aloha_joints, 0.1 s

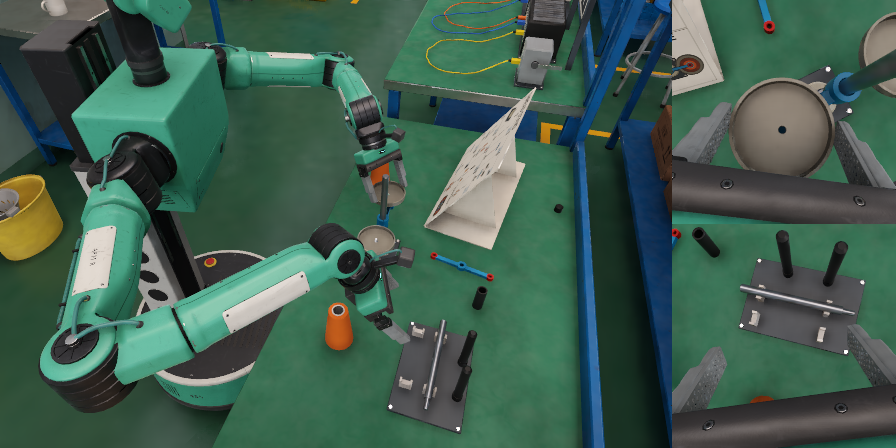R joints 100 72 -96 111 -102 65 31, 620 -389 212, 52 10 -85, 19 -98 0, 108. L joints 74 32 -74 110 -115 75 27, 593 23 148, 34 -36 -87, -74 -67 -1, 91. Torso joints 513. Base. Camera 580 -873 921, -10 70 -71, 99 12 -2
[1.286, 0.559, -1.289, 1.927, -2.010, 1.308, 0.480, 0.82, 1.744, 1.263, -1.672, 1.944, -1.781, 1.129, 0.545, 0.99, 0.513, 0.000, 0.000, 0.000]

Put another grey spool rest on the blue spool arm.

[1.290, 0.546, -1.294, 1.912, -2.010, 1.314, 0.478, 0.73, 1.744, 1.263, -1.672, 1.944, -1.781, 1.129, 0.545, 0.99, 0.513, 0.000, 0.000, 0.000]
